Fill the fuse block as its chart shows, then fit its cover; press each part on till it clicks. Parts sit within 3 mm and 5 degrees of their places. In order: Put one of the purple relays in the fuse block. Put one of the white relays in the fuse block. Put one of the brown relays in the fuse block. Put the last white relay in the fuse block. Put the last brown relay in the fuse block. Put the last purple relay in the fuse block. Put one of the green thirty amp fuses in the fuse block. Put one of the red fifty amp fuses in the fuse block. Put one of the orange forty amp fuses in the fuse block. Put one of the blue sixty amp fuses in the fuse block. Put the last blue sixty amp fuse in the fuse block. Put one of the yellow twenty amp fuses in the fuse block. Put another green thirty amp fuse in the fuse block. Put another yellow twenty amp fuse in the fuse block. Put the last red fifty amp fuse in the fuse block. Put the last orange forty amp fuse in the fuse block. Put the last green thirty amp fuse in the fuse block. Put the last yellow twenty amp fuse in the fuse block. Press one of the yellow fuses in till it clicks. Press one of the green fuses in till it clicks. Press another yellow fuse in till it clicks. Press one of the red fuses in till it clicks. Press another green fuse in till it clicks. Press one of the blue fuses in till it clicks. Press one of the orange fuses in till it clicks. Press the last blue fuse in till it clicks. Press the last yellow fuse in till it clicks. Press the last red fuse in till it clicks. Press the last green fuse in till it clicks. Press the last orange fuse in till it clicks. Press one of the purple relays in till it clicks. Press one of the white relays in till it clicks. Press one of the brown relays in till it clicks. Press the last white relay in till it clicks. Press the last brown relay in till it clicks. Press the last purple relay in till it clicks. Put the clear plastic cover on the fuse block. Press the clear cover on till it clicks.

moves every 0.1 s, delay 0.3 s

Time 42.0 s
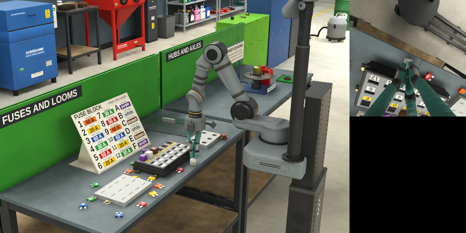C520 R528749797498600491562494422014e550621793

R500499500
hold
hold
R499503501500499500500
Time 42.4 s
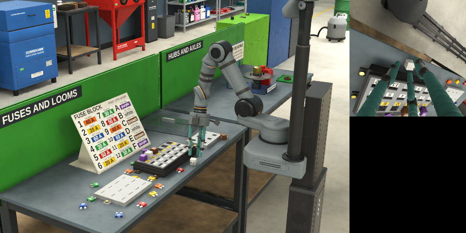C520 R529747800491596472565485425045e555623806

R496508502500498500500
R495512502500497500500
R496513502500497500500
R498511501
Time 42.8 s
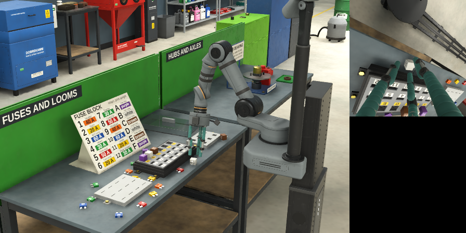C520 R529748800491596472565485426045e555623806

R499508501500500501460
R500505501500500501460
R501503500500500500460
R500502500500500500460
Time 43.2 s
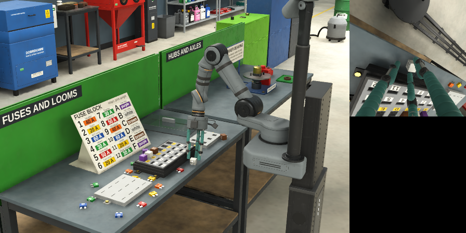C520 R528753800492596472568484428045e550627809

R500501500
hold
hold
R499488500499503499500
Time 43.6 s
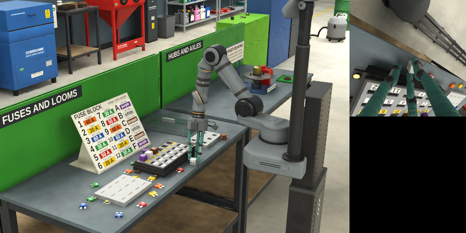C520 R528754800491596472568485428033e550628810

R499475500497507498500
R498470501490519493500
R497471502483532488500
R493476504480538483500
